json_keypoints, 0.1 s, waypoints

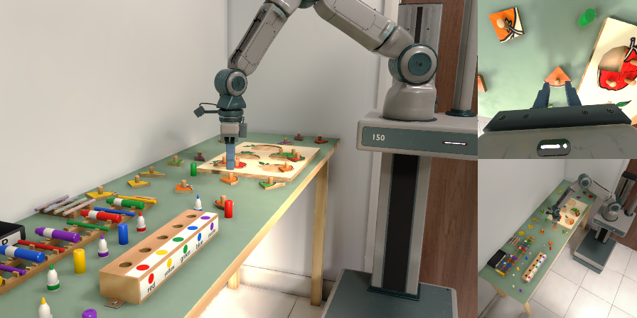R 387 -435 53, 0 0 -100, -94 -35 0, 30. Base. Camera 1512 69 369, -89 -38 -24, -39 92 1
{"arm": {"points": [387.0, -434.8, 173.4, 410.9, -425.8, 53.5, 363.9, -443.2, 53.3]}, "base": [0.0, 0.0, 0.000]}

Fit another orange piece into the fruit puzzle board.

{"arm": {"points": [386.2, -433.7, 171.8, 410.4, -425.1, 51.9, 363.4, -442.4, 51.6]}, "base": [-0.4, 0.0, 0.001]}
